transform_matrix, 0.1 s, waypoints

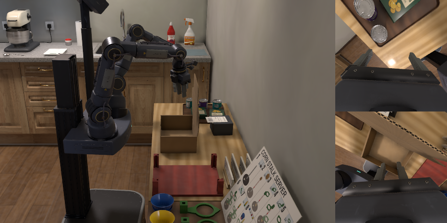R 473 -112 292, 9 15 -99, 61 -79 -6, 32. L 452 408 138, 6 -11 -99, -61 -79 5, 106. Base. Camera 527 -1899 938, -6 92 -39, 100 7 0
right matrix: 0.787 0.610 0.089 0.473 0.596 -0.790 0.147 -0.112 0.160 -0.063 -0.985 0.292; gripper: 0.032
left matrix: 0.794 -0.605 0.058 0.452 -0.598 -0.794 -0.108 0.408 0.112 0.051 -0.992 0.138; gripper: 0.106
base: 0.000 0.000 0.000

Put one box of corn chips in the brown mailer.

right matrix: 0.679 0.728 0.094 0.481 0.706 -0.683 0.189 -0.143 0.202 -0.062 -0.977 0.296
left matrix: 0.695 -0.717 0.058 0.472 -0.705 -0.695 -0.142 0.396 0.142 0.057 -0.988 0.130
base: 0.000 0.001 0.000
